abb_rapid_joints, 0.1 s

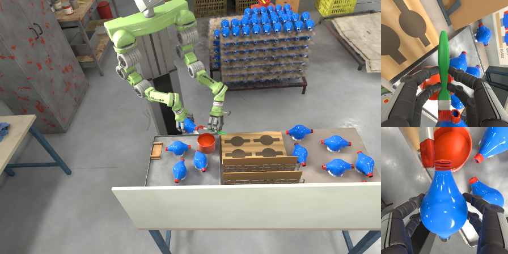R joints -19 -37 82 63 146 128 -144, 416 -30 158, 3 22 -98, 51 -84 -17, 69, tips 19 -43 146, 18 42 146, -18 42 146, -18 -43 146. L joints 0 -29 82 49 54 -92 143, 564 92 177, 40 -43 -81, 32 -76 56, 12, tips 18 12 146, 18 -16 146, -18 -11 146, -18 10 145. Torso joints 724. Base. Camera 1538 -410 1396, -65 23 -73, 45 88 -12
T_ROB_R: MoveAbsJ [-19.1,-36.8,82.1,62.9,145.7,127.9,-144.3], vmax, fine, tool0;
T_ROB_R: g_MoveTo 69.0;
T_ROB_R: Set_thumb [18.9,-43.3,146.3];
T_ROB_R: Set_index [18.4,41.6,146.4];
T_ROB_R: Set_middle [-18.4,41.6,146.2];
T_ROB_R: Set_ring [-18.4,-43.5,146.2];
T_ROB_L: MoveAbsJ [0.2,-28.9,82.0,49.3,53.6,-92.2,143.3], vmax, fine, tool0;
T_ROB_L: g_MoveTo 12.0;
T_ROB_L: Set_thumb [18.5,12.2,145.5];
T_ROB_L: Set_index [18.4,-15.8,146.1];
T_ROB_L: Set_middle [-18.4,-11.4,145.6];
T_ROB_L: Set_ring [-18.4,10.5,145.3];
Set_torso [724.4];
Set_base [0.0,0.0,0.0];

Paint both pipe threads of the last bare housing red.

T_ROB_R: MoveAbsJ [-19.2,-36.9,82.4,63.0,145.6,128.2,-144.5], vmax, fine, tool0;
T_ROB_R: g_MoveTo 54.4;
T_ROB_R: Set_thumb [18.5,-9.1,137.6];
T_ROB_R: Set_index [21.4,-10.4,125.4];
T_ROB_R: Set_middle [-15.4,-10.4,126.2];
T_ROB_R: Set_ring [-15.4,10.5,126.2];
T_ROB_L: MoveAbsJ [3.4,-27.5,82.4,48.0,55.7,-94.4,141.7], vmax, fine, tool0;
T_ROB_L: g_MoveTo 0.0;
T_ROB_L: Set_thumb [18.4,-20.1,125.2];
T_ROB_L: Set_index [18.4,29.4,115.1];
T_ROB_L: Set_middle [-18.4,31.8,113.4];
T_ROB_L: Set_ring [-18.4,-31.9,113.6];
Set_base [-0.2,-0.1,0.0];
